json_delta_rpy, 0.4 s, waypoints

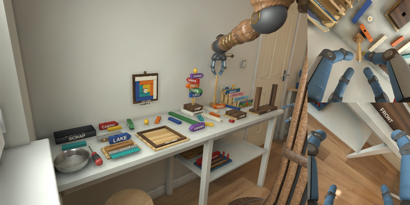R 324 -542 819, 63 9 -77, 12 -99 -1, 195, tips 0 -110 179, 109 0 179, 0 109 179, -109 0 179. L 810 -173 1139, 0 0 -100, -98 -18 0, 43, tips 0 31 179, 32 0 179, 0 -32 179, -31 0 179. Base. Camera -489 990 1309, 89 -37 -26, -39 -92 1

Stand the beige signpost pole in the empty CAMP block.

{"right": {"position": {"x": 0.1, "y": 0.2, "z": 0.1}, "rotation": {"roll": -0.1, "pitch": 0.0, "yaw": 0.0}}, "left": {"position": {"x": 1.1, "y": 1.2, "z": -48.4}, "rotation": {"roll": -0.1, "pitch": -0.2, "yaw": 0.0}, "grip": 0.14, "thumb": {"thumb_x": 0.0, "thumb_y": -9.5, "thumb_z": -3.0}, "index": {"index_x": -12.4, "index_y": 0.0, "index_z": -4.0}, "middle": {"middle_x": 0.0, "middle_y": 12.4, "middle_z": -4.0}, "ring": {"ring_x": 13.7, "ring_y": 0.0, "ring_z": -5.0}}, "base": {"forward": 0.0, "left": 0.1, "turn_left": 0.0}}
